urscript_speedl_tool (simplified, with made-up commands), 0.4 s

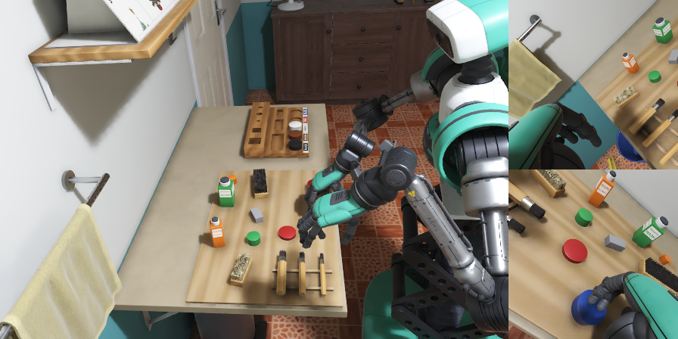R 155 803 919, 12 99 -2, -99 12 10, 61, tips 15 9 124, 24 84 125, 6 85 125, -10 40 66, -21 39 59. L 109 595 587, 0 100 1, 96 0 -28, 41, tips 16 -22 124, 21 -67 125, 4 -90 125, -12 -91 122, -27 -92 108. Base. Camera 857, -5 58 81, 100 8 0

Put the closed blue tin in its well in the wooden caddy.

right: speedl(in_tool([-0.001, 0.060, -0.016, -0.26, 0.00, 0.00]), a=5)
right: rq_move(92)
right: set_thumb([0.000, 0.000, 0.000])
right: set_index([0.000, 0.000, 0.000])
right: set_middle([0.000, 0.000, 0.000])
right: set_ring([0.000, 0.000, 0.000])
right: set_little([0.000, 0.000, 0.000])
left: speedl(in_tool([0.000, 0.000, 0.000, 0.00, 0.00, 0.00]), a=5)
left: rq_move(146)
left: set_thumb([0.000, 0.000, 0.000])
left: set_index([0.000, 0.000, 0.000])
left: set_middle([0.000, 0.000, 0.000])
left: set_ring([0.000, 0.000, 0.000])
left: set_little([0.000, 0.000, 0.000])
set_base([0.000, 0.000, 0.000])
